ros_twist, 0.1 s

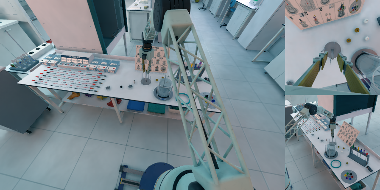R 959 347 161, 0 -1 -100, -37 -93 0, 45. Base. Camera 55 224 865, 62 11 -78, 18 -98 0

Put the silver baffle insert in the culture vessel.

twist: {linear: {x: -0.002, y: 0.002, z: 0.005}, angular: {x: 0.00, y: 0.00, z: 0.00}}
gripper: {position: 0.005}
cmd_vel: {linear: {x: 0.000, y: 0.000}, angular: {z: 0.00}}
